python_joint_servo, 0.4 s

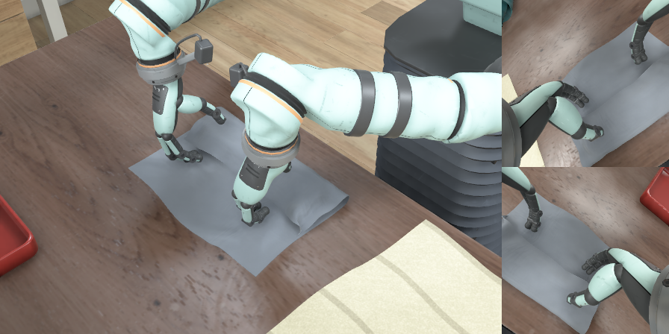R joints 90 27 -34 52 110 -128 88, 642 -83 41, -61 21 -77, 78 0 -62, 50, tips 13 8 105, 18 70 105, 4 71 105. L joints 93 25 -41 49 111 -122 87, 642 56 38, -61 -21 -77, -78 -1 62, 50, tips 13 -8 104, 18 -71 105, 3 -70 105. Torso joints 120. Base. Camera 1014 500 629, -44 -57 -69, -75 65 -6
right.servo_j([1.565, 0.469, -0.598, 0.913, 1.912, -2.234, 1.531])
right.gripper.move(0.050)
right.move_thumb(0.013, 0.008, 0.105)
right.move_index(0.018, 0.070, 0.105)
right.move_middle(0.004, 0.071, 0.105)
left.servo_j([1.621, 0.444, -0.712, 0.862, 1.931, -2.134, 1.514])
left.gripper.move(0.050)
left.move_thumb(0.013, -0.008, 0.104)
left.move_index(0.018, -0.071, 0.105)
left.move_middle(0.003, -0.070, 0.105)
torso.move(0.120)
base.move(0.000, 0.000, 0.000)

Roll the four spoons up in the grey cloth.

right.servo_j([1.534, 0.488, -0.605, 0.971, 1.966, -2.258, 1.590])
left.servo_j([1.587, 0.464, -0.715, 0.932, 1.971, -2.151, 1.569])
left.move_index(0.017, -0.071, 0.105)
